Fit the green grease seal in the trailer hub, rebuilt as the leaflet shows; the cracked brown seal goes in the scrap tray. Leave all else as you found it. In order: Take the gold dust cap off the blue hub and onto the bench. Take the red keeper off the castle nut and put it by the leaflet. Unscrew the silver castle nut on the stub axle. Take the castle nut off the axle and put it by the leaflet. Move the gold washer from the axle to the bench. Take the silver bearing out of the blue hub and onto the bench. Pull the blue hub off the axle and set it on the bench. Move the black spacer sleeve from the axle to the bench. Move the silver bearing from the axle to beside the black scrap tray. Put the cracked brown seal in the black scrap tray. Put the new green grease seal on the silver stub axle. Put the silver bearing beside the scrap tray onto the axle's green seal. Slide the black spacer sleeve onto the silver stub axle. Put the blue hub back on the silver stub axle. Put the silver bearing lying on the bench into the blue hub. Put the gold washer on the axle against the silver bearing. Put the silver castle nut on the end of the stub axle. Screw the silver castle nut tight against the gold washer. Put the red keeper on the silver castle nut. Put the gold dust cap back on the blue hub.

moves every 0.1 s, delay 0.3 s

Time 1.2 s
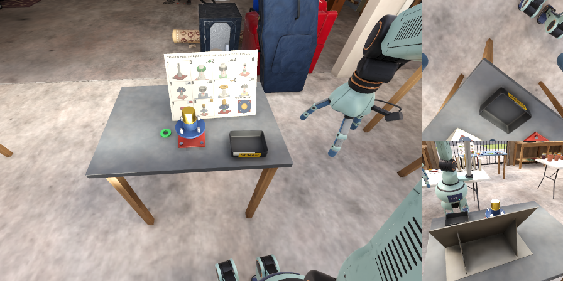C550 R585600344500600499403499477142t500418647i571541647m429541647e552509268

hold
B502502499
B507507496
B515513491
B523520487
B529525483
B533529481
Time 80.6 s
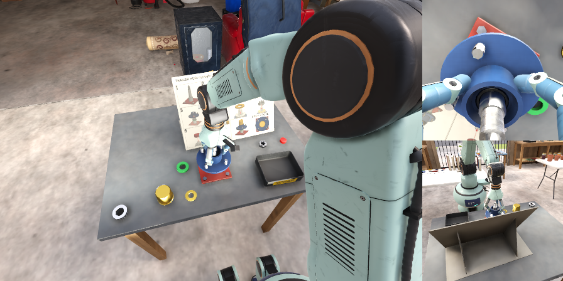C550 R501638349500600500403500476052t500466645i529517646m471517645e532520288

R500466500
R500456499
R500453499
R500454500
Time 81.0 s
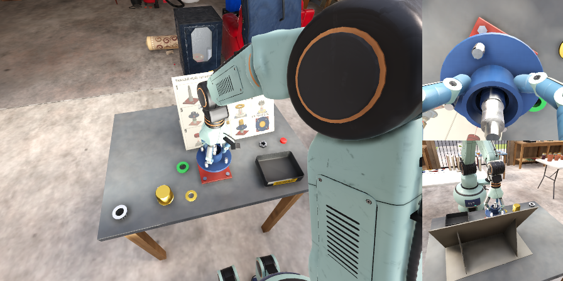C550 R501632349500600500403500476052t500466645i529517646m471518645e534518284

R498457500
R489463498
R479472496
R469485494
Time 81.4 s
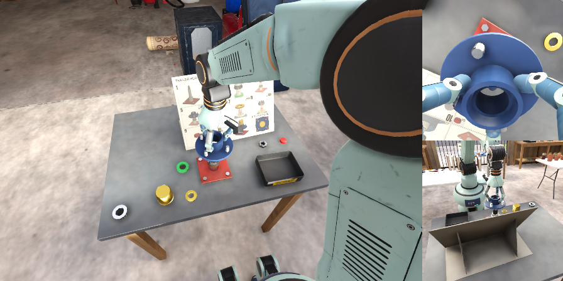C550 R500611349500600500403500476052t500466645i529517646m471518645e537514277

R463497493
R461504493
R461505494
R461504494
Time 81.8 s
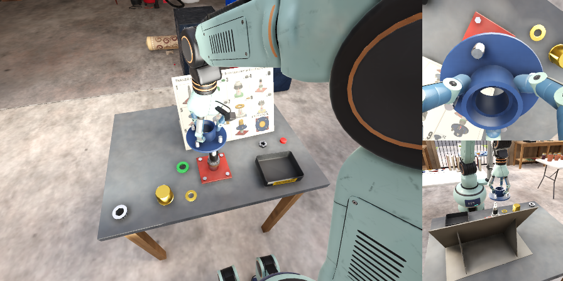C550 R490605347501600500403500476052t500466645i529517646m471518645e533515278

R461503493
R461503492
R462503493
R462503493
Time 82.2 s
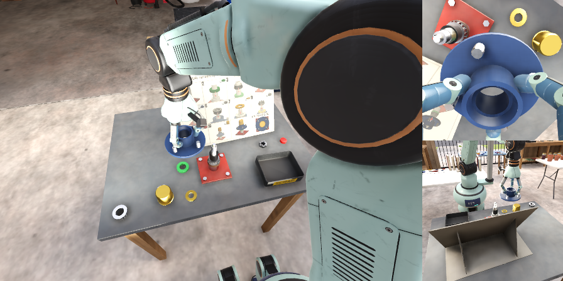C550 R473609344501600500403501476052t500466645i529517646m471518645e525519282

R462503493
R461503493
R461503493
R462503493t500539479m547470461
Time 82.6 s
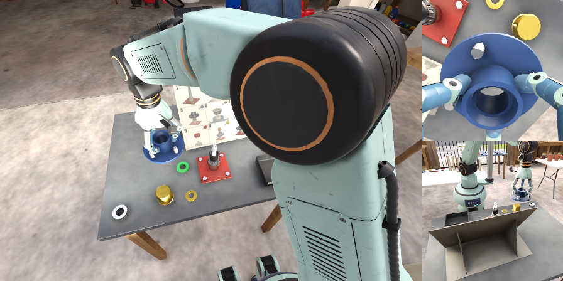C550 R456612341501600500403501476051t500466645i529517646m471518645e516524285

R462505493
R466513494
R472521495
R482528497
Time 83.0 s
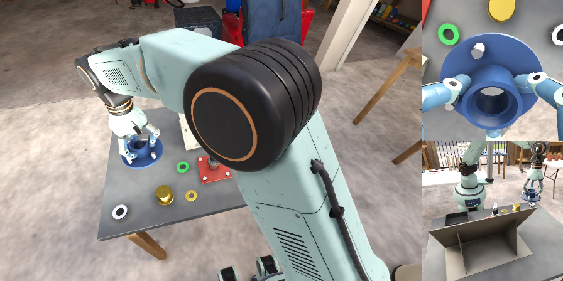C550 R439615338501600500403501476051t500466645i528517646m471518645e505532287

R491532498
R498536499
R500536500
R501532500
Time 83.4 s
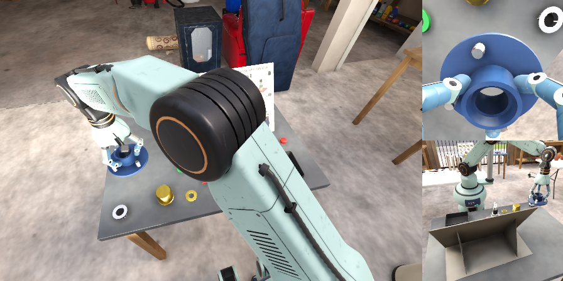C550 R428626336501600500403501476051t500466645i528517646m471517645e497540289

R501525500
R501512500
hold
R501495499
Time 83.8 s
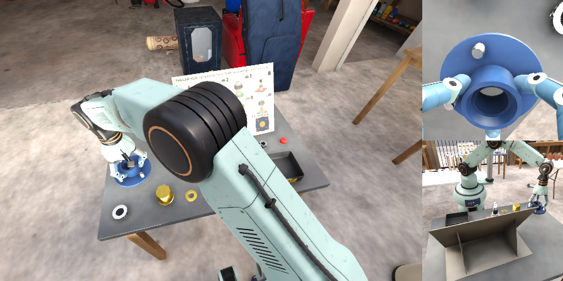C550 R428643336501600500403500476051t500466645i528517646m471517645e494545292

hold
R501497499
R501504499
R501511499
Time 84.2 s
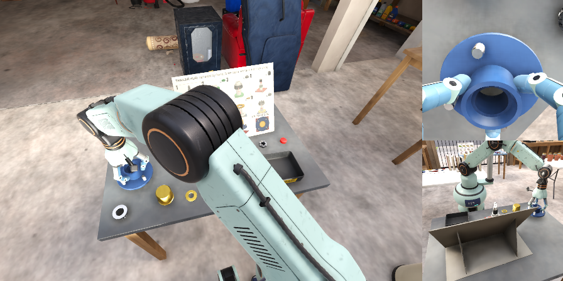C550 R428646336500600500403500476051t500466645i528517646m471517645e493546292

R500512500
R500512500t500531486i461478474m539476474
R501507499t500511497i485491495m515490495
R501501499t500499500i501500500m499500500
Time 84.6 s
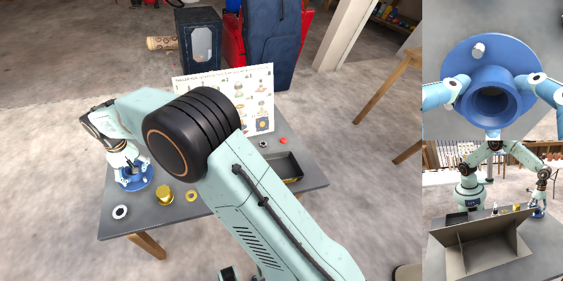C550 R428650336500600500403500476051t500466645i528517646m471517645e492548293

Rt500497500i502501500m498501500
Rt500497500i503502500m498502500
Rm499501500
hold
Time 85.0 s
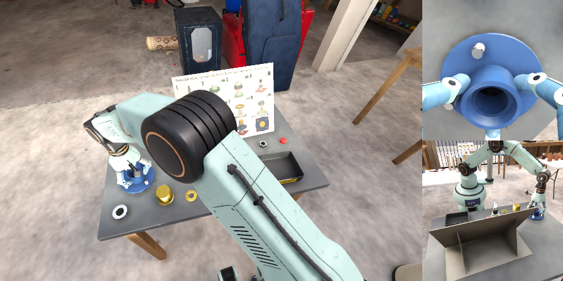C550 R428653336500600500403500476055t500464646i530518646m469518646e492548294

R500498500t500501500
R500486500t500501500
R500471500
R502458500i501501500m499500500
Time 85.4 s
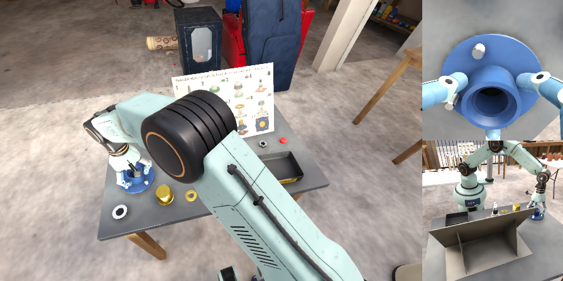C550 R428652336500600500403500476060t500462646i532519646m467520646e492548293

R507453501t500503501i497497501m503498501
R519456503500501500500
R533464505500502500500t500503501m504498500
R543476507499503500500t500502500i497498499m503498499
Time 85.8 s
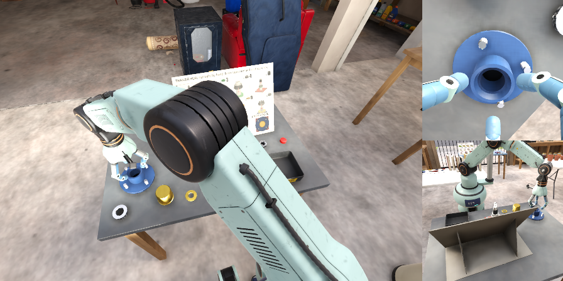C550 R429636336500600500403500476059t500463646i532519646m467519646e496541291

R549486509499503500500t500509498i488493496m512493496
R551491509500503499500t500505499i493496498m506496499
R551491509500503499500t500511497i487493495m513492496
R551491508500503499500t500496501i506504502m495503502
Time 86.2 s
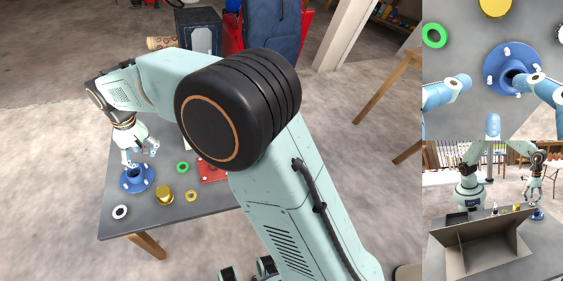C550 R446625339499600500402499480047t500467646i527515646m473516646e509529288

R551491509500503499500
R551491509500503499500t500493502
R551491509500503499500
R551491508500503499500
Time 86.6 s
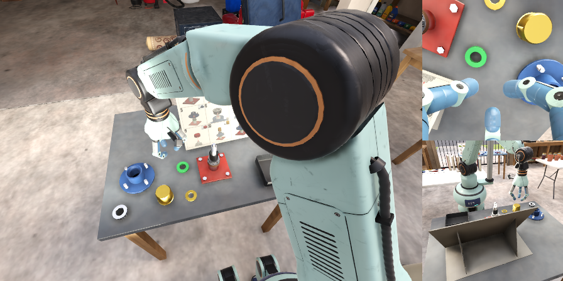C550 R469621343499600500401499484041t500470646i524514645m476514645e523521285

R550494508500503499500
R544505508500503499500
R535519507
R519535504500501499500
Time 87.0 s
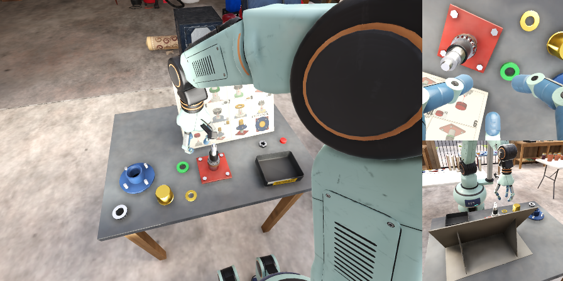C550 R491617347499600500401499489049t500467647i528516647m472516646e533516280

R506543501
R500536500
R500524500t500505500i496497500m504498500
R500513500
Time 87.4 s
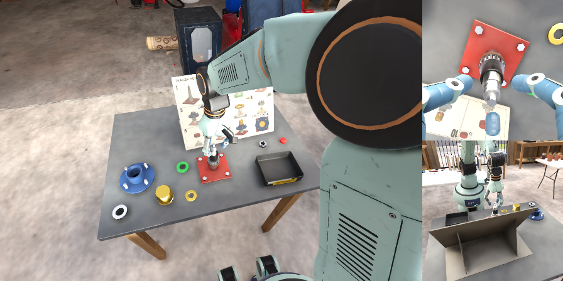C550 R501630349500600500400500491049t500467647i528516647m472516646e533518285

R500504500t500505500m504497500
Rt500505500i496498500m504497500
R500500500t500505500i496498500m504497500
Rt500505500i496498500m504498500
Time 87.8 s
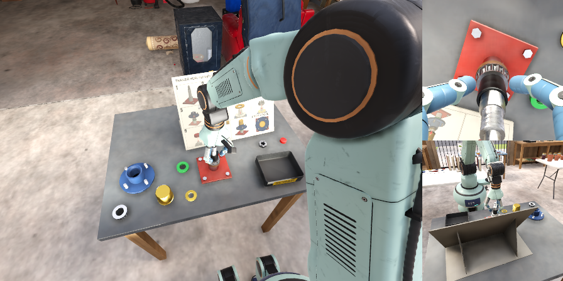C550 R501637349500600500400500491040t500472646i524514647m476514646e532520288

Rt500505500i496498500m504498500
Rt500501500i496498500m504498500
Rt500501500i499500500m501499500
Rt500508496i490494495m510494495
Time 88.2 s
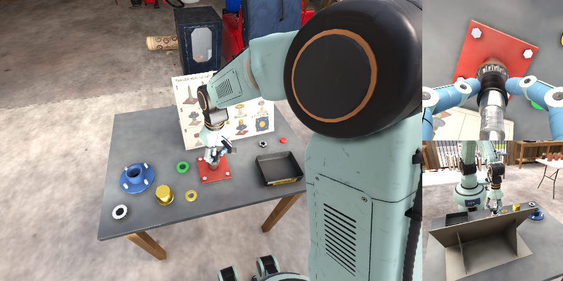C550 R501637349500600500400500491031t500477647i520511647m480512647e532520288

Rt500517492i480489489m520488489
Rt500522488i474485483m527485483
Rt500521489m526485484
hold
Rt500520490
R500497500i476485485m525485484
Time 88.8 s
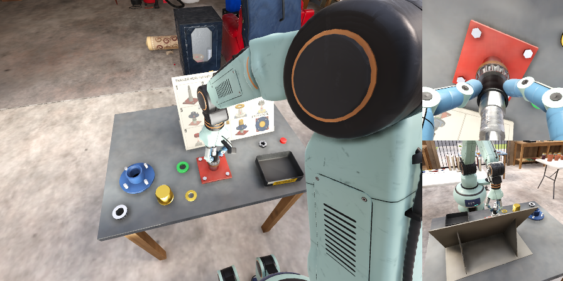C550 R501637349500600500400500491027t500479646i518511646m481511646e532520288

R500485500
R500470500
R500456500
R502452498
R513461490
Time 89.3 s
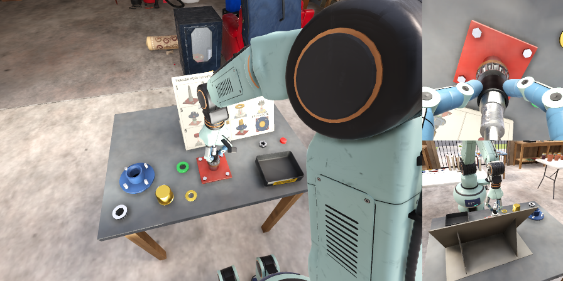C550 R501631349500600500400500491027t500479646i519510646m481511646e533518285

R527476482
R538491475
R543504471
R542512471
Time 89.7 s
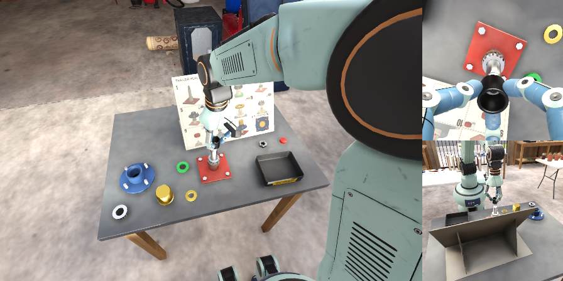C550 R505615346500600500400500491027t500479646i519510646m481511646e540512274

R540518473
R532530479
R520542487
R510550494
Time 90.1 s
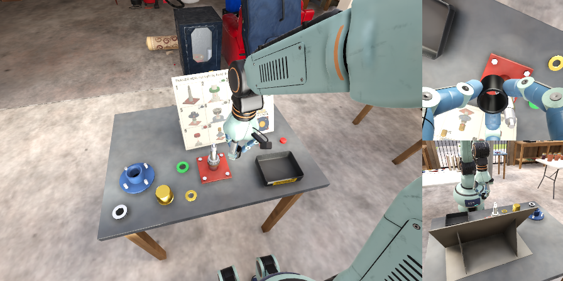C550 R523617334499600501400499491027t500479646i519510646m481511646e545508262

R503551498
R500545500
R500532500
R500517500
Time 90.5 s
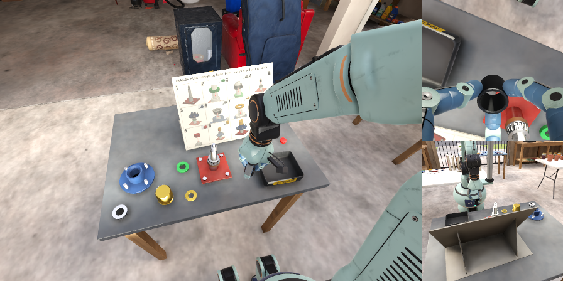C550 R531636329500600500400500491027t500479646i519510646m481511646e544511273

hold
hold
Ri475487484m524484484
R500502500
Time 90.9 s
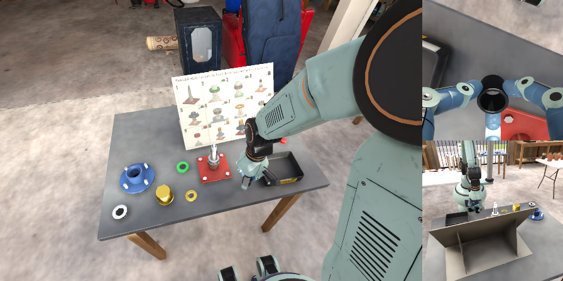C550 R531648329500600500400500491027t500479646i519510646m481511646e542514280

R500509500
R500516500
R500516500
R500513500t500515493i482489490m520488489
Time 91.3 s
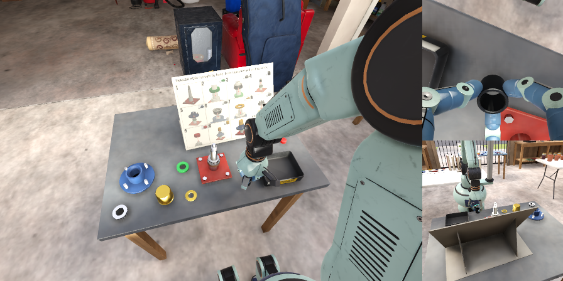C550 R531649329500600500400500491027t500479646i518511645m481511646e542515281

R500508500t500505498i493496497m507496497
Rt500499500i501500500m499500500
Rt500497500i502502500m497502500
Rt500495500i504503500m496502500
